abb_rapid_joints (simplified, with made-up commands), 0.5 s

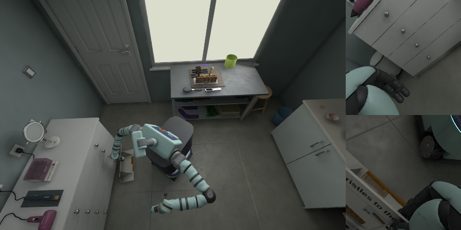R joints 32 56 -36 68 88 -63 -109, 424 -456 268, 29 -35 -89, -58 68 -46, 0, tips 12 31 104, 17 41 105, 4 44 104. L joints 34 94 0 129 104 -63 27, 530 266 696, 0 0 -100, -76 64 0, 36, tips 13 -15 104, 18 -63 105, 3 -64 105. Torso joints 5. Base. Camera 455 426 1996, -44 -36 -82, -59 81 -4
T_ROB_R: MoveAbsJ [32.1,56.4,-36.1,68.4,87.9,-63.4,-108.5], v10, fine, tool0;
T_ROB_R: g_MoveTo 0.0;
T_ROB_R: Set_thumb [12.3,31.2,104.4];
T_ROB_R: Set_index [17.3,41.3,105.1];
T_ROB_R: Set_middle [3.7,43.6,103.7];
T_ROB_L: MoveAbsJ [33.7,94.1,0.3,128.5,103.6,-62.9,26.8], v10, fine, tool0;
T_ROB_L: g_MoveTo 35.9;
T_ROB_L: Set_thumb [12.7,-14.9,104.3];
T_ROB_L: Set_index [17.8,-63.3,105.2];
T_ROB_L: Set_middle [3.5,-63.6,105.2];
Set_torso [5.2];
Set_base [0.0,0.0,0.0];

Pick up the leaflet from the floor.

T_ROB_R: MoveAbsJ [30.0,60.0,-35.9,75.9,87.4,-64.5,-103.1], v60, fine, tool0;
T_ROB_R: Set_thumb [13.7,45.4,99.2];
T_ROB_R: Set_index [16.7,33.6,101.2];
T_ROB_R: Set_middle [3.7,42.6,103.2];
T_ROB_L: MoveAbsJ [33.6,94.1,0.3,128.5,103.6,-62.9,26.7], v10, fine, tool0;
T_ROB_L: g_MoveTo 36.0;
T_ROB_L: Set_thumb [12.5,-14.4,104.4];
T_ROB_L: Set_index [17.2,-63.1,105.2];
T_ROB_L: Set_middle [2.9,-63.8,105.1];
